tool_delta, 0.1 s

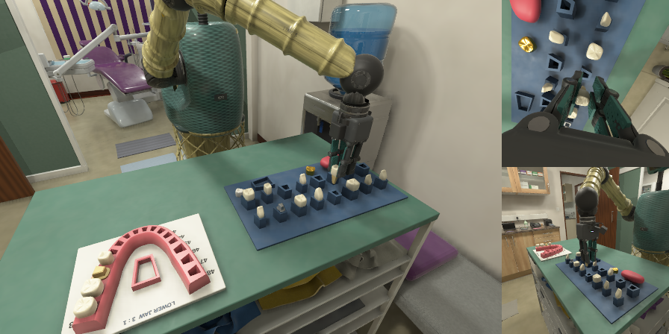R 235 352 550, 0 100 -1, 42 0 -91, 21. Base. Camera 478, -1 54 84, 100 2 0

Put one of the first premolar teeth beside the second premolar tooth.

R455495480500500489492 B500500500
